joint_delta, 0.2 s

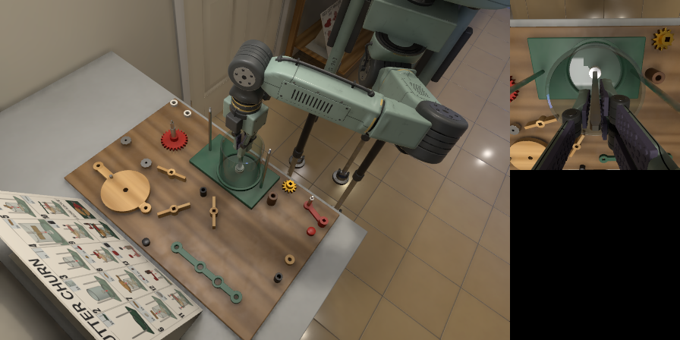R joints -20 111 78 106 -113 -95 -71, 593 -271 150, 0 0 -100, 30 95 0, 11. Torso joints 619. Base. Camera 1068 -128 807, -54 -11 -84, -36 93 11

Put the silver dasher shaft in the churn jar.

R500500500500500500500509
